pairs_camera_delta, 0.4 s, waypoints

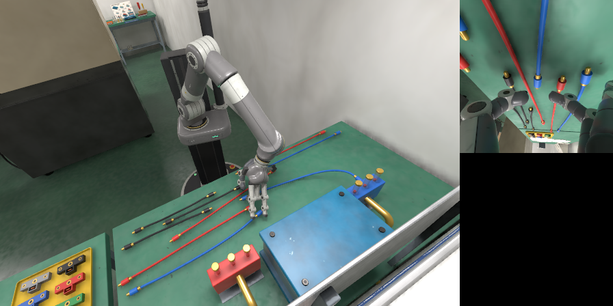R 65 174 911, -31 77 56, 37 64 -67, 36, tips 0 -26 157, 30 125 157, 0 33 165, -30 125 157. Base. Camera 811, -12 -71 -70

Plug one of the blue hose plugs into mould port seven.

position x=+3 y=-1 z=-6 rotation rx=-0.2 ry=-2.0 rz=-1.5 grip=-9 thumb thumb_x=+0 thumb_y=+0 thumb_z=+0 index index_x=+0 index_y=-1 index_z=+1 middle middle_x=+0 middle_y=-9 middle_z=-4 ring ring_x=+0 ring_y=+0 ring_z=+0 | base forward=+0 left=+0 turn_left=+0.0
